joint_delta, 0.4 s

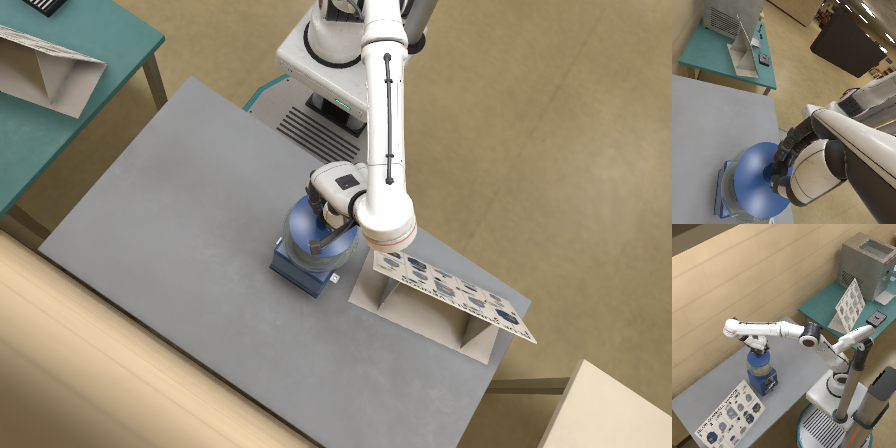R joints -34 29 70 -67 141 103, 535 245 1168, 7 8 -99, -58 -81 -10, 21, tips 20 42 177, 33 84 177, 9 85 177, -14 61 80, -31 59 72. Torso joints 591. Base. Camera 898 313 2263, -31 -3 -95, -52 84 14

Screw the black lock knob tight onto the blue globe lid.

R521525466507567550485t503521494i499492497m499489495r499500500l501500501 B500500500
